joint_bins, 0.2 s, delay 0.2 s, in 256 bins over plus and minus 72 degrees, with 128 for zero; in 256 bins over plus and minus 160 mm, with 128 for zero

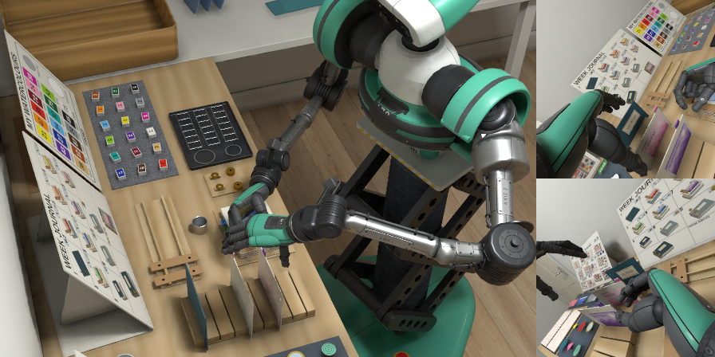R joints -5 21 -21 120 29 -19 66, 465 -15 108, 32 92 -21, 95 -32 4, 11, tips 15 34 125, 24 60 125, 6 60 125, -10 40 66, -21 39 60. L joints 70 52 -58 106 84 -54 -9, 539 90 206, 12 -19 -98, -56 80 -22, 96, tips 15 12 123, 21 -106 124, 4 -106 125, -13 -107 122, -28 -104 102. Torso joints 242. Base. Camera 1242 1022 1553, -44 -56 -70, -79 61 1

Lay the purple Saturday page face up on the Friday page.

130 124 127 125 126 128 127 30 128 128 128 128 128 128 128 128 128 128 128 128 128 128 128 128 128 128 128 128 128 128 255 128 128 128 128 128 128 128 128 128 128 128 128 128 128 128 128 128 128 128
